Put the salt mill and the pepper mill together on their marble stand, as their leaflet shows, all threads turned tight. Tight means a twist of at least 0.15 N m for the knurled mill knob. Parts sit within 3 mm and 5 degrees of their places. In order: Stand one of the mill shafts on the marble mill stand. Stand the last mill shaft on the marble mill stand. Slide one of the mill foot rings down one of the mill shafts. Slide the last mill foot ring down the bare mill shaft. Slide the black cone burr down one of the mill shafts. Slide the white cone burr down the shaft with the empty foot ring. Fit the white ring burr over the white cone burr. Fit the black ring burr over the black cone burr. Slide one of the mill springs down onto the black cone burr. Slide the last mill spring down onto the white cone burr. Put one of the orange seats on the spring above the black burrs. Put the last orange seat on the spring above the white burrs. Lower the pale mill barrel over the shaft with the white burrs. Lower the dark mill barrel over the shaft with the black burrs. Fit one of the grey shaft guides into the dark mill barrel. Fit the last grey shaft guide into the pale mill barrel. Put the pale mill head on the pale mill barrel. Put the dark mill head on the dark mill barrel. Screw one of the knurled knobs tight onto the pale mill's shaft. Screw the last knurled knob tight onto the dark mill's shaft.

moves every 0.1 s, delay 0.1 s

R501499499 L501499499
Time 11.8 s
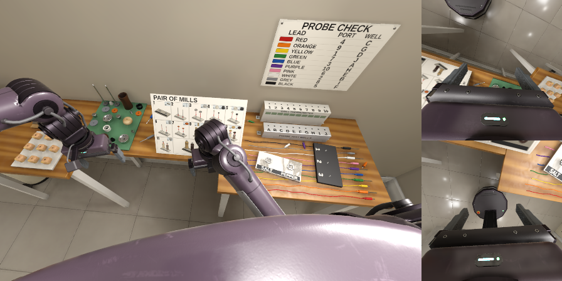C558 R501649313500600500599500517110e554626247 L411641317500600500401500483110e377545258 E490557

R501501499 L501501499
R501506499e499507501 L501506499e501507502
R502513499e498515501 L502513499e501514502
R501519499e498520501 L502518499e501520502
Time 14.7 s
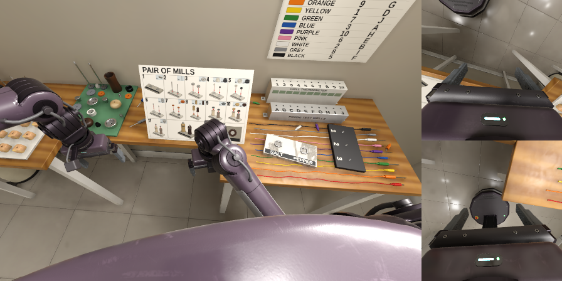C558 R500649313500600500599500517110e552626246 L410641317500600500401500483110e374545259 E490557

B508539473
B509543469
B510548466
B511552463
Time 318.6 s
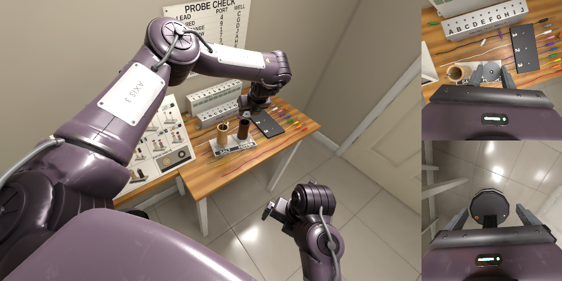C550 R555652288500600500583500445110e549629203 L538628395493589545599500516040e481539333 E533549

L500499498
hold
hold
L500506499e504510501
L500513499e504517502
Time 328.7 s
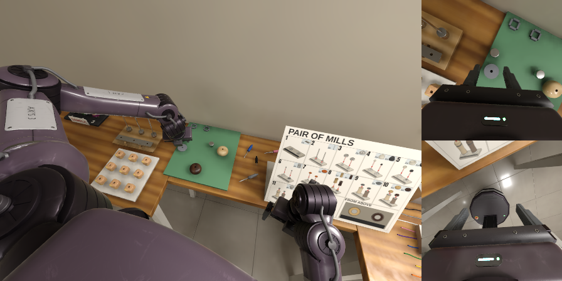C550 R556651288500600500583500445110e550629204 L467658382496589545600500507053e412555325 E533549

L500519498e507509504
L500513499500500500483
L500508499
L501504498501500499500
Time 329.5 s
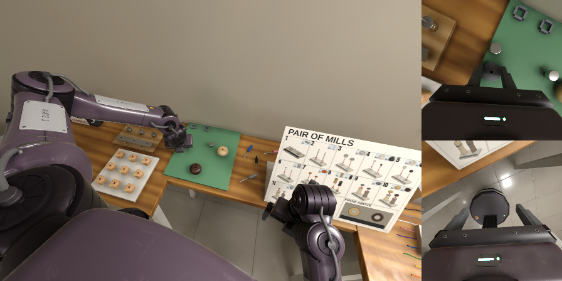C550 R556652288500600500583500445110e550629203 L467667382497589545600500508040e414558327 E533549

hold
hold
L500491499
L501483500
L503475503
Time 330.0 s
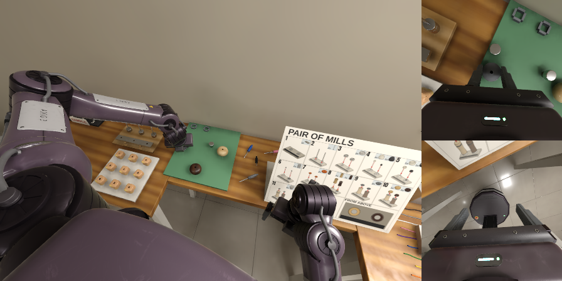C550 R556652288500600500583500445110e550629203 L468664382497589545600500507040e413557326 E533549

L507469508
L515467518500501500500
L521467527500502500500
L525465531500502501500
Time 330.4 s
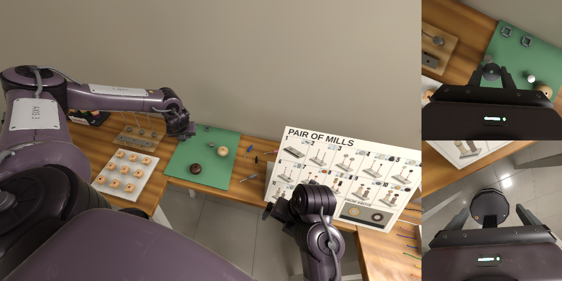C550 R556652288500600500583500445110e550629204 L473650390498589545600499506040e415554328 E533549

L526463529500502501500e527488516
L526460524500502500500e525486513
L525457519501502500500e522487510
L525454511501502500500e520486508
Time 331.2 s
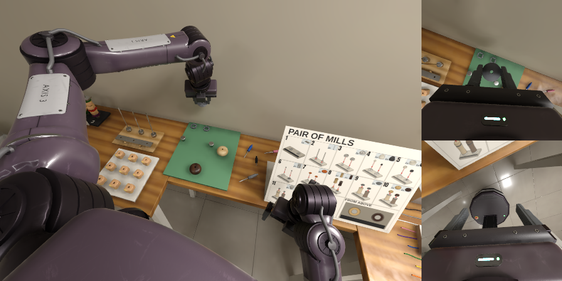C550 R556651288500600500583500445110e549629203 L494612399501589546600499499040e429541333 E533549

L512460466500502501500e503469494
L510465465500502501500e502466491
L508470467e502468490
L505478473500501500500e502475491
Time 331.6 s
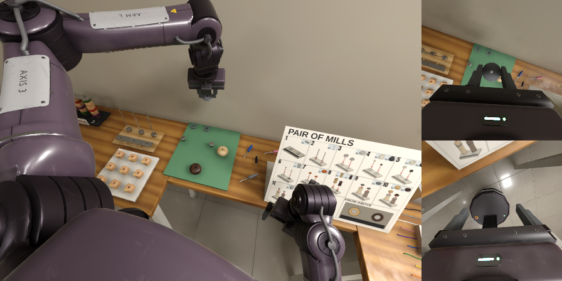C550 R556652288500600500583500445110e549629204 L499596385502589546600500497040e429527330 E533549

L503485481e502482493
L502491488e502490496
L501494493
L501497496
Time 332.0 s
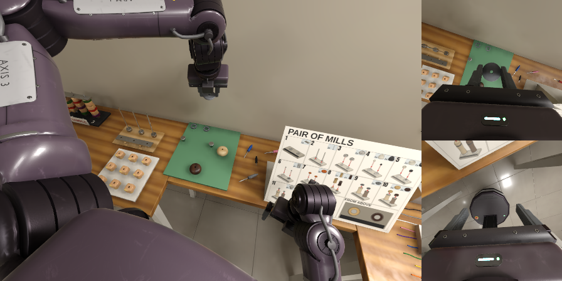C550 R556652288500600500583500445110e550629204 L499592379502589546600500496040e428522327 E533549

hold
hold
L500499498500501500500
hold
L500499498500500500500
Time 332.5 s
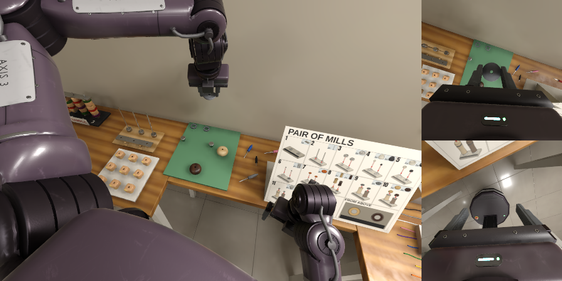C550 R556652288500600500583500445110e549629204 L499592379502589546600500495040e428522327 E533549

hold
B501497494
B503492485
B505486474
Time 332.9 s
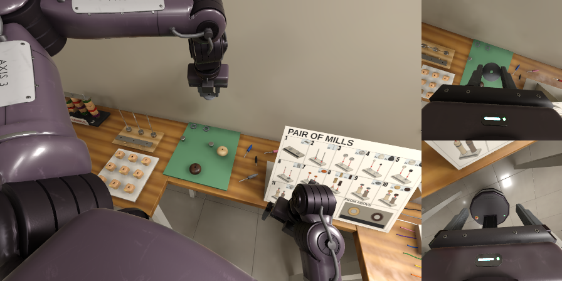C550 R556651288500600500583499445110e551629203 L500592379503589545600499495040e431522327 E533549

B507481464
L504498498 B509476454
B511471445
B512467438
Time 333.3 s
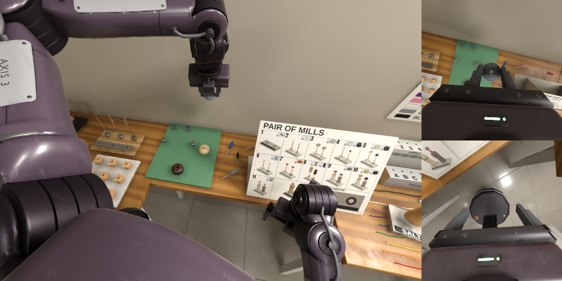C550 R556652288500600500583500445110e552629201 L500592379502589545600500495040e434522328 E533549

B512464432
B512462428
B513460424
B514459423
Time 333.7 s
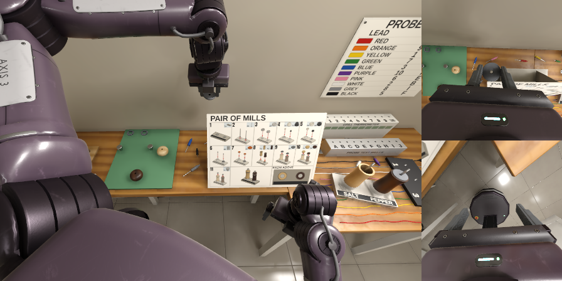C550 R556652288500600500583500445110e551629201 L500592379502589545600500495040e434522328 E533549

B514459423
B513460424
B513462426
B512464431
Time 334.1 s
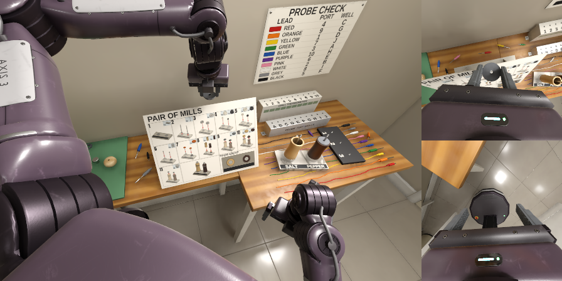C550 R555652288500600500583500445110e551629201 L499592379502589545600500495040e433522328 E533549

B511467437
B510471445
L499499498 B509475453
B508480462
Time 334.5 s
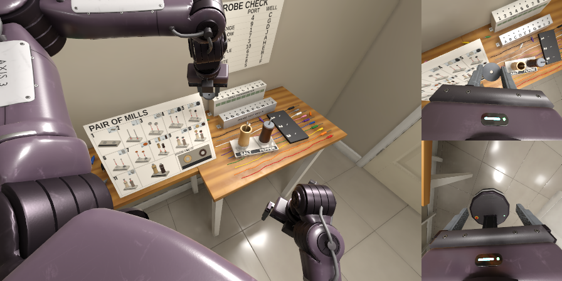C550 R555652288500600500583500445110e550629202 L499592379502589546600500495040e430522328 E533549

B506486472
B503491483
B501497493
hold
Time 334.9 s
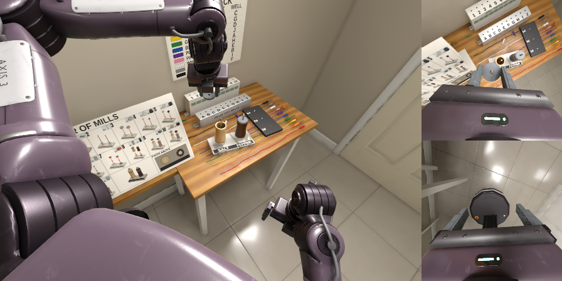C550 R555652288500600500583500445110e548629203 L499592379502589546600500496040e427522327 E533549

hold
hold
hold
hold
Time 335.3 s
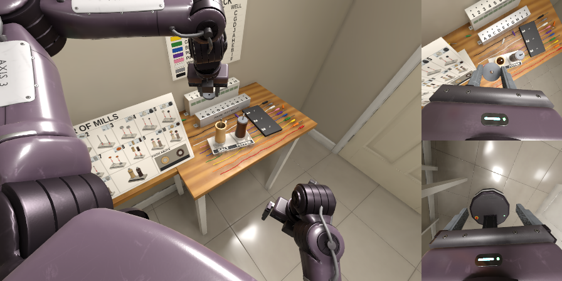C550 R556652288500600500583500445110e550629203 L500592379502589545600500495040e429522327 E533549

hold
hold
hold
hold
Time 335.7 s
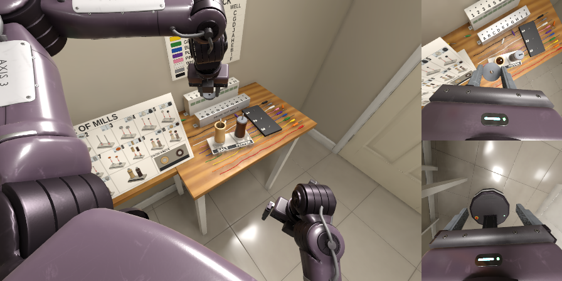C550 R556652288500600500583500445110e549629204 L499592379502589546600500495040e428522327 E533549

L503505499
L506512500
L509523501
L512533502
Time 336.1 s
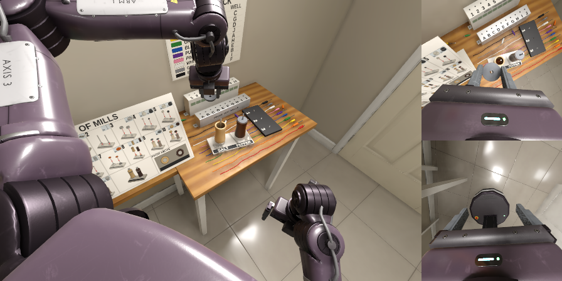C550 R556652288500600500583500445110e550629204 L501596380502589546600500495040e431524329 E533549

L514539504500499500500
L516541504
L514538503e522511510
L511532502e518508507
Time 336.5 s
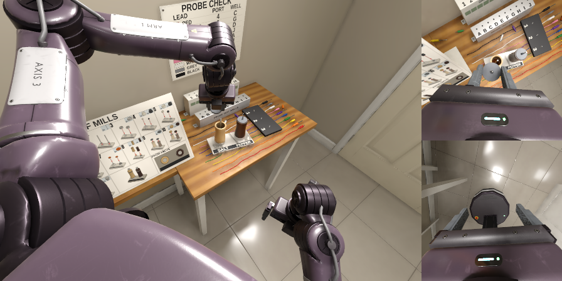C550 R556652288500600500583500445110e549629203 L507614382501589545600500496040e440529334 E533549

L508522501e514509506
L506515500e508512505
L503508499e504512504
L501504499e502509503
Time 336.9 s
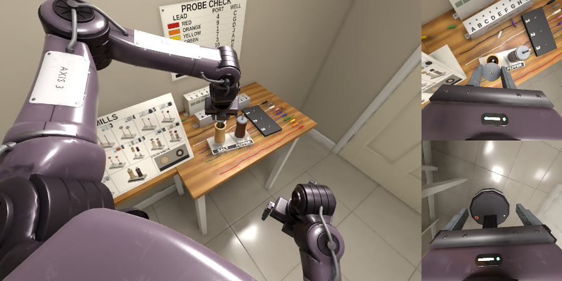C550 R556652288500600500583500445110e549629204 L511623383502589545600500496040e443533336 E533549

Le502505502
L500500498
hold
hold
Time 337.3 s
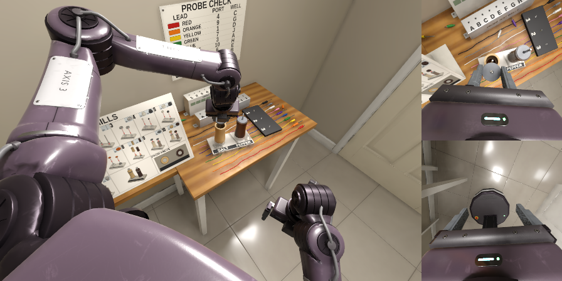C550 R556652288500600500583500445110e549629203 L511624383502589545600500496040e443534336 E533549

L500499499500499500500
hold
hold
hold
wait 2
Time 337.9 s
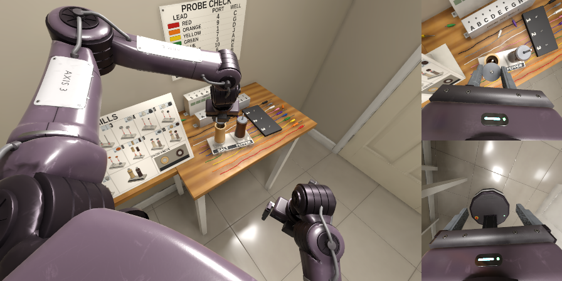C550 R556652288500600500583500445110e549629203 L511624383501589545600500497040e443534336 E533549

hold
L501499499
L501499501
L500499503
L500500504
L500500504
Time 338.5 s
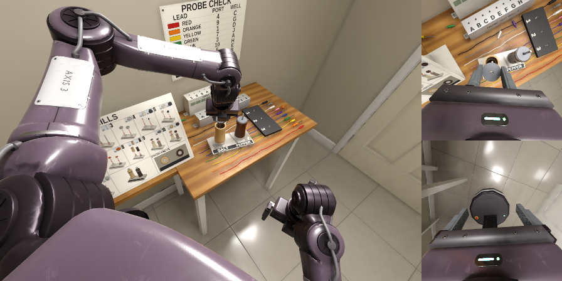C550 R556652288500600500583500445110e549629203 L511624385501589545600500497040e443535336 E533549

L501500504
L501500504
L501500503
L500500503
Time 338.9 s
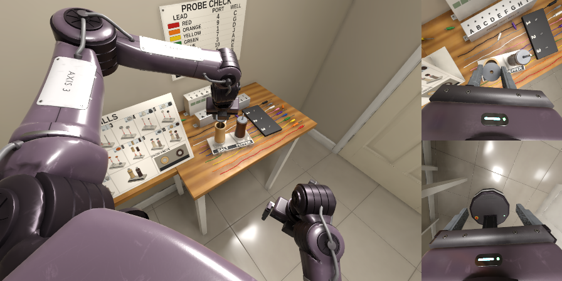C550 R556652288500600500583500445110e549629203 L511625387501589545600500497040e444535336 E533549

L500500504
L501500504500501500500
L501500504
L500502502
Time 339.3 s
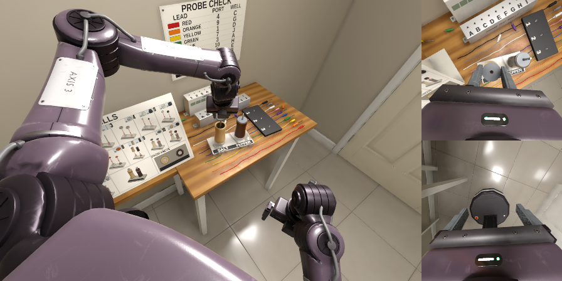C550 R556652288500600500583500445110e549629203 L511626389502589545600500496040e445536337 E533549

L500503500501500500500
L500504500
L500504499
L500502498
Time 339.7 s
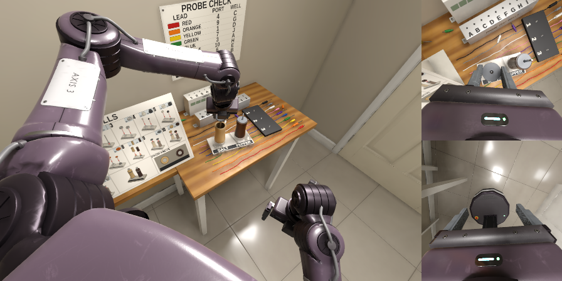C550 R556652288500600500583500445110e549629203 L511628390502589546600500496040e445537337 E533549

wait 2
L500499499
hold
L500503499
L501510498
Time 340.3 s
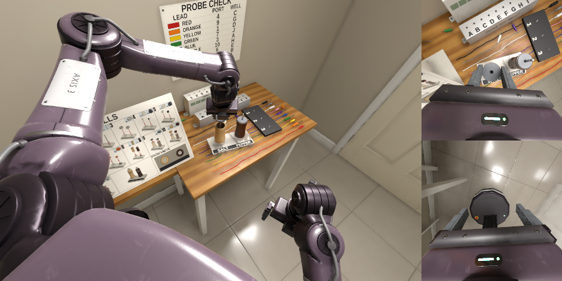C550 R556652288500600500583500445110e549629203 L511628390502589546600500496040e445537337 E533549

L501515498
L500517499500500500500
L500515499
L500509498
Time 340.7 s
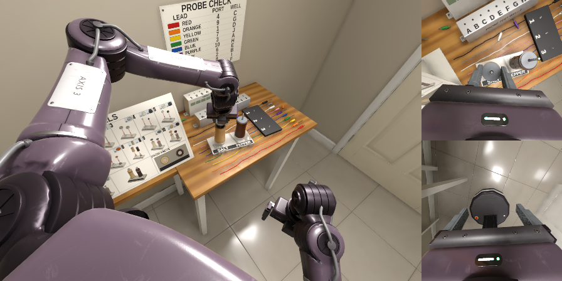C550 R556652288500600500583500445110e549629203 L511635390501589545600500496040e447541338 E533549

L500503498500500500513
hold
L500500499
L500500499
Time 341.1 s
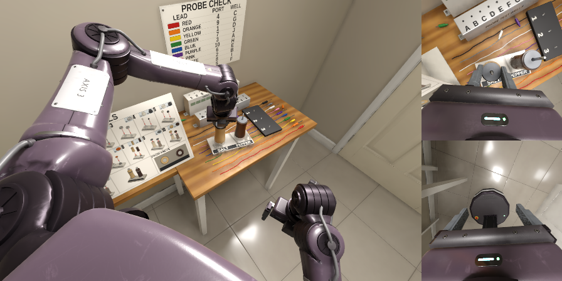C550 R556652288500600500583500445110e549629204 L511637390502589545600500496044e447541338 E533549

hold
hold
hold
hold
L500493495
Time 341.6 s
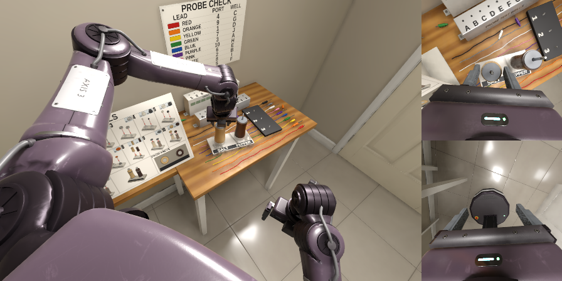C550 R556652288500600500583500445110e549629203 L511637390502589545600500496053e447541338 E533549

L500487490
L500477484
L500468479500499500509
L502460481500498500500
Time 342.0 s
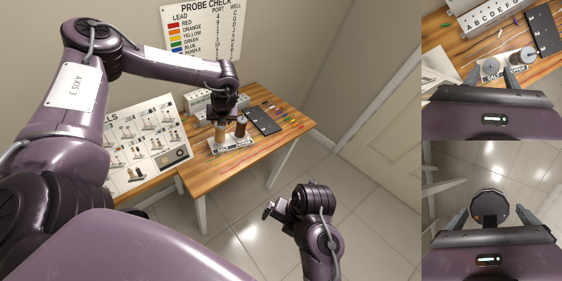C550 R556652288500600500583500445110e549629203 L511628384502589545600500497053e444537337 E533549

L503454486500497500500
L504451490500497501500
L504451492500497501500e507475493
L505456493500497500500e509469490
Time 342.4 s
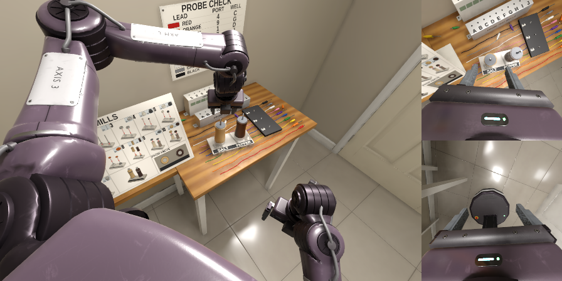C550 R556652288500600500583500445110e549629203 L513608380500589546600500501062e443528334 E533549

L504462493500497500500e509469488
L502471494e509474489
L501480496e508480491
L501487498500499500500
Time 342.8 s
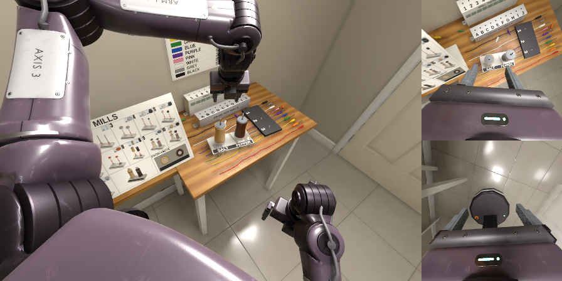C550 R556652288500600500583500445110e549629204 L514595378498589546600500504062e445517329 E533549

L501492499
hold
hold
hold
B499501502
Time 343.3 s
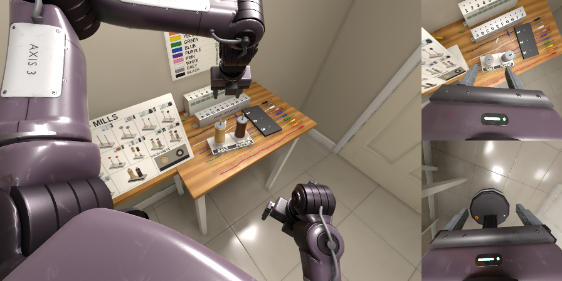C550 R556652288500600500583500445110e549629203 L514593378498589545600500505062e446516328 E533549

B498505510
B495511521
L497499499 B493517532
B490522541
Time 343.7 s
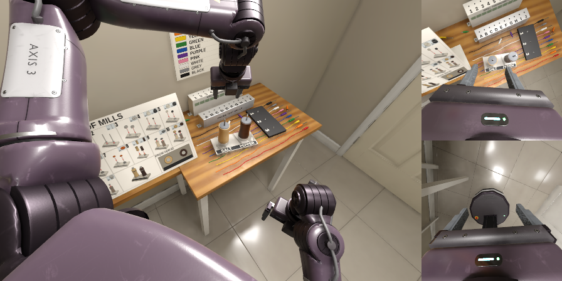C550 R555652288500600500583500445110e547629205 L513593378498589546600500505062e441515328 E533549

B487527551
B485531559
B484534565
B482537570
